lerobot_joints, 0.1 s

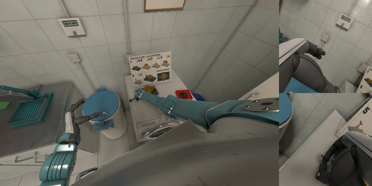R joints 35 8 -34 34 -4 -30 47, 560 -234 -2, 4 -1 -100, 98 -20 4, 2, tips 18 33 107, 18 57 108, 6 44 69. L joints -17 14 -23 136 -13 -36 90, 388 79 334, 54 -77 -33, -84 -54 -12, 96, tips 15 12 123, 21 -106 124, 4 -106 125. Torso joints 524. Base. Camera 86 -33 725, 56 -27 -78, -44 -90 0
{"right_j1.pos": 35.2, "right_j2.pos": 8.0, "right_j3.pos": -34.5, "right_j4.pos": 34.0, "right_j5.pos": -3.7, "right_j6.pos": -29.9, "right_j7.pos": 47.0, "right_grip.pos": 2, "right_thumb_x.pos": 18.1, "right_thumb_y.pos": 33.1, "right_thumb_z.pos": 106.6, "right_index_x.pos": 18.4, "right_index_y.pos": 56.7, "right_index_z.pos": 108.4, "right_middle_x.pos": 6.2, "right_middle_y.pos": 43.7, "right_middle_z.pos": 68.7, "left_j1.pos": -17.4, "left_j2.pos": 14.2, "left_j3.pos": -22.9, "left_j4.pos": 136.2, "left_j5.pos": -13.0, "left_j6.pos": -36.3, "left_j7.pos": 90.1, "left_grip.pos": 100, "left_thumb_x.pos": 15.1, "left_thumb_y.pos": 11.9, "left_thumb_z.pos": 123.1, "left_index_x.pos": 21.2, "left_index_y.pos": -105.6, "left_index_z.pos": 124.3, "left_middle_x.pos": 4.1, "left_middle_y.pos": -106.2, "left_middle_z.pos": 125.3, "t1.pos": 524.1, "forward.pos": 0.0, "left.pos": 0.0, "turn_left.pos": 0.0}

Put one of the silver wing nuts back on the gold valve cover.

{"right_j1.pos": 34.8, "right_j2.pos": 8.3, "right_j3.pos": -34.4, "right_j4.pos": 35.3, "right_j5.pos": -3.4, "right_j6.pos": -30.8, "right_j7.pos": 46.7, "right_grip.pos": 0, "right_thumb_x.pos": 18.1, "right_thumb_y.pos": 37.4, "right_thumb_z.pos": 104.2, "right_index_x.pos": 19.7, "right_index_y.pos": 49.6, "right_index_z.pos": 105.0, "right_middle_x.pos": 6.2, "right_middle_y.pos": 43.7, "right_middle_z.pos": 66.7, "left_j1.pos": -17.4, "left_j2.pos": 14.2, "left_j3.pos": -22.9, "left_j4.pos": 136.3, "left_j5.pos": -13.0, "left_j6.pos": -36.3, "left_j7.pos": 90.1, "left_grip.pos": 100, "left_thumb_x.pos": 15.1, "left_thumb_y.pos": 11.9, "left_thumb_z.pos": 123.1, "left_index_x.pos": 21.2, "left_index_y.pos": -105.6, "left_index_z.pos": 124.3, "left_middle_x.pos": 4.1, "left_middle_y.pos": -106.1, "left_middle_z.pos": 125.3, "t1.pos": 524.0, "forward.pos": -0.2, "left.pos": -0.1, "turn_left.pos": 0.0}
